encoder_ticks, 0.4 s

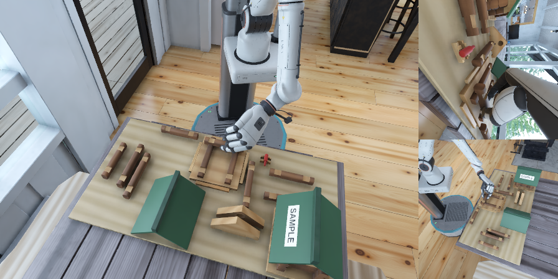R joints -3 28 127 -111 62 73, 535 -192 55, -26 -70 -67, 93 -36 2, 7, tips 22 47 176, 22 84 178, 9 64 89, -14 61 79, -31 59 72. Torso joints 473. Base. Camera 1177 -322 872, -63 7 -77, 10 99 0
2012,2364,3491,785,2753,2873,7,22,47,176,22,84,178,9,64,89,-14,61,79,-31,59,72,473,0,0,2048

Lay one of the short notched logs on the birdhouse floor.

2012,2370,3491,780,2752,2881,0,23,60,173,24,71,173,9,64,89,-15,61,79,-31,59,72,473,0,0,2048
